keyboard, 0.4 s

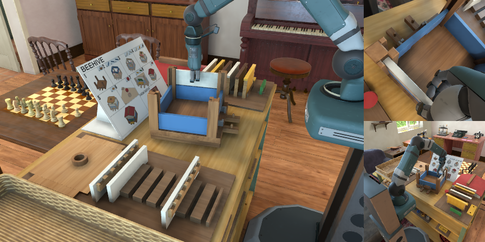R 65 445 1100, 11 80 59, -15 60 -78, 2, tips 18 53 119, 23 68 96, 5 71 101. Base. Camera 611, 0 53 85, 100 0 0

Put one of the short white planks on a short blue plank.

> d1 f1 z9 thumb -3 -24 11 middle 0 1 -1
